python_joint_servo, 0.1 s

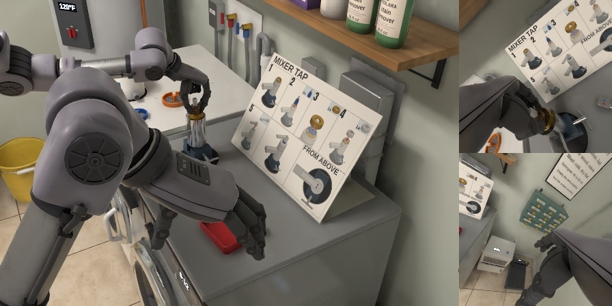R joints 19 18 130 -162 110 -168, 457 -199 403, 0 0 -100, 100 0 0, 96, tips 15 -12 123, 26 105 124, 5 106 125, -16 106 122, -40 102 103. L joints 4 30 88 13 -58 29, 498 506 177, 0 0 -100, -91 -42 0, 20, tips 15 -27 124, 22 -61 125, 5 -63 125, -11 -40 65, -27 -38 58. Torso joints 775. Base. Camera 430 -603 822, 12 80 -59, 99 -15 -1
right.servo_j([0.326, 0.314, 2.266, -2.825, 1.914, -2.930])
right.gripper.move(0.096)
right.move_thumb(0.015, -0.012, 0.123)
right.move_index(0.026, 0.105, 0.124)
right.move_middle(0.005, 0.106, 0.125)
right.move_ring(-0.016, 0.106, 0.122)
right.move_little(-0.040, 0.102, 0.103)
left.servo_j([0.063, 0.518, 1.531, 0.222, -1.013, 0.498])
left.gripper.move(0.020)
left.move_thumb(0.015, -0.027, 0.124)
left.move_index(0.022, -0.061, 0.125)
left.move_middle(0.005, -0.063, 0.125)
left.move_ring(-0.011, -0.040, 0.065)
left.move_little(-0.027, -0.038, 0.058)
torso.move(0.775)
base.move(0.000, 0.000, 0.000)

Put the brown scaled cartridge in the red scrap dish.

left.gripper.move(0.004)
left.move_thumb(0.017, -0.050, 0.118)
left.move_index(0.021, -0.050, 0.122)
left.move_middle(0.005, -0.052, 0.121)
left.move_ring(-0.011, -0.040, 0.062)
left.move_little(-0.027, -0.038, 0.056)
